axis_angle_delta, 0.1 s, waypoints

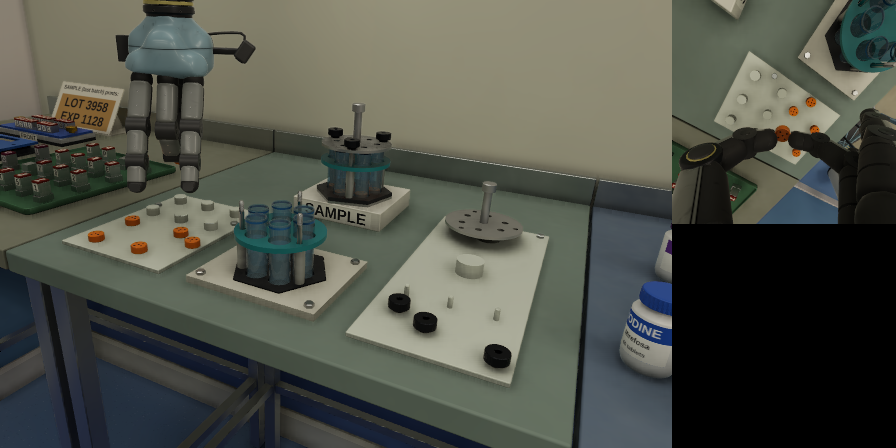R 493 -121 114, 0 0 -100, -95 -30 0, 12, tips 0 -20 158, 30 104 173, 0 15 160, -30 101 174. Camera -119 -462 295, 91 18 -37, 21 -98 4

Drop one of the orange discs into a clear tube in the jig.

position: -3.0 -4.8 0.8; rotation: 0.26 0.36 0.89 0.8; gripper: 0.0; thumb: 0.0 0.4 -0.3; index: 0.0 0.1 -0.1; middle: 0.0 -0.8 -0.4; ring: 0.0 -0.2 0.1
